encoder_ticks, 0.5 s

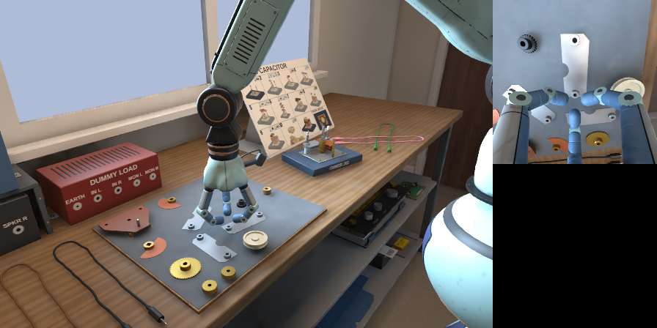R joints -29 38 107 -7 29 -105, 405 233 834, 0 0 -100, -77 64 0, 22, tips 0 -19 132, 16 10 132, -16 10 132. Torso joints 286. Base. Camera -57 641 1234, 64 -65 -40, -72 -69 -3
1723,2486,3266,1963,2374,852,22,0,-19,132,16,10,132,-16,10,132,286,0,0,2048

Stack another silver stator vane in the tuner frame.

1724,2522,3260,1955,2343,860,23,0,-19,132,16,10,132,-17,10,132,286,0,0,2048
